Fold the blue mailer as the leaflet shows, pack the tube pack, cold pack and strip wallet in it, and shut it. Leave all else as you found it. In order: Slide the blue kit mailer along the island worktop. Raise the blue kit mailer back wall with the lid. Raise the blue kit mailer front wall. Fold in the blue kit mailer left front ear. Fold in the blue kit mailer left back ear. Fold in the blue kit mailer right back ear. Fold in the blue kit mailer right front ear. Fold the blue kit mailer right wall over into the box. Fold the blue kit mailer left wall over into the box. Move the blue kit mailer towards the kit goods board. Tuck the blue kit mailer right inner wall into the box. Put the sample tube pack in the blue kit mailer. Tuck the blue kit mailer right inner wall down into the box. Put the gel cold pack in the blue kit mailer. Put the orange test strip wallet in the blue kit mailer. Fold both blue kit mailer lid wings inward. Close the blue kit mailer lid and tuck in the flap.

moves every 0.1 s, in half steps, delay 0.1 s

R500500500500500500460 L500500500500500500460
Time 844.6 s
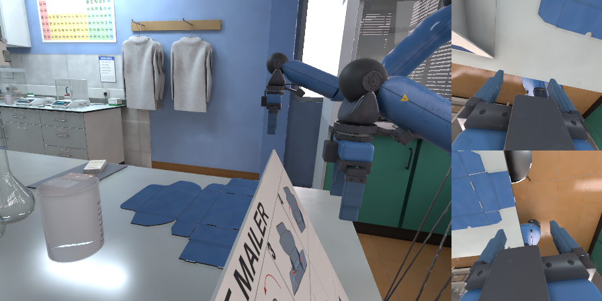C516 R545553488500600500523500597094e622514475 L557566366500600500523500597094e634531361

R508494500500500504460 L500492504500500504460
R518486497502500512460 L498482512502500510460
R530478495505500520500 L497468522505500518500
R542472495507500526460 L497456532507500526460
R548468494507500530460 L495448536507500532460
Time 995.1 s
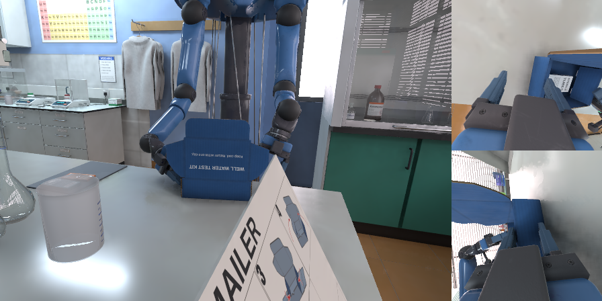C516 R470588459568531433461592502048e456527559 L533585450467591475406468508081e565520541

hold
hold
hold
hold
hold
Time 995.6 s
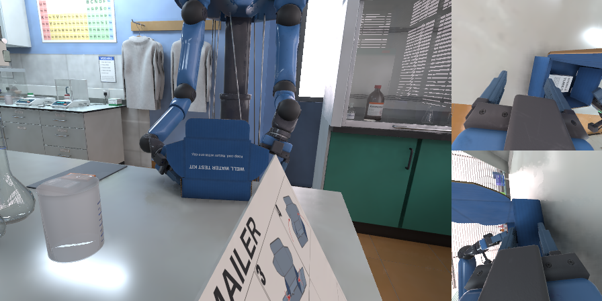C516 R470588459568531433460592502046e456527559 L533585450467591475405468507081e565520541

hold
R500518496
hold
R500518496
R500520496
R500522496504500502507
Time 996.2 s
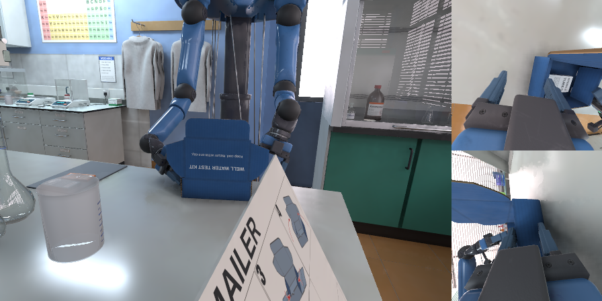C516 R470588459568531433460592502047e456527558 L533585450467591475405468507081e565520541

hold
R500522496
hold
hold
R500522496
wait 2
R500524496
R500526496
hold
R500528496
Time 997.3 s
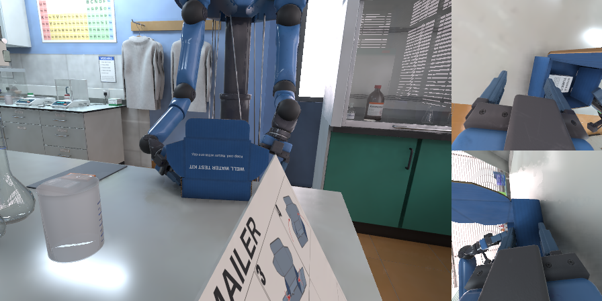C516 R470589459568530433461592502048e455527557 L533585450468591475405468507081e565520541

R500530496
hold
hold
R500532496
hold
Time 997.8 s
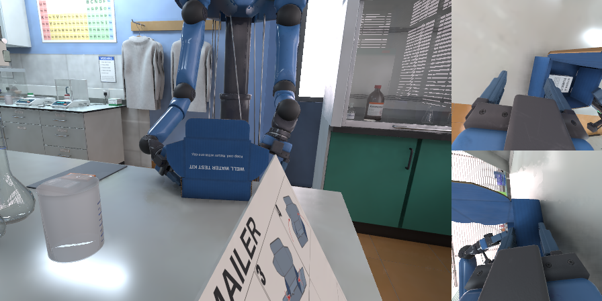C516 R470589459568529433461592501049e455527557 L533585450468591475405468507081e565520541

hold
R500528496
R500526496
R500522496
R500516498
R500510498
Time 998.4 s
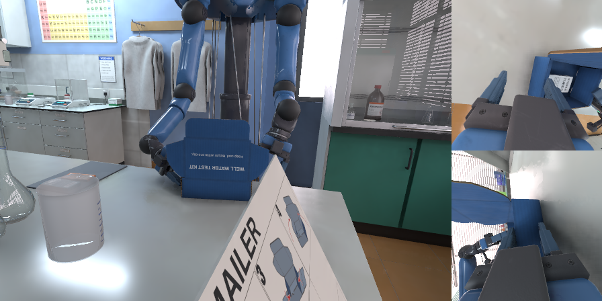C516 R470589459568530433461592502049e456527558 L533585450468591475405468507081e565520541

R500504498
R502498496502498506500
R504496496504496512500
R508496496507492522500
R510496496509490528500
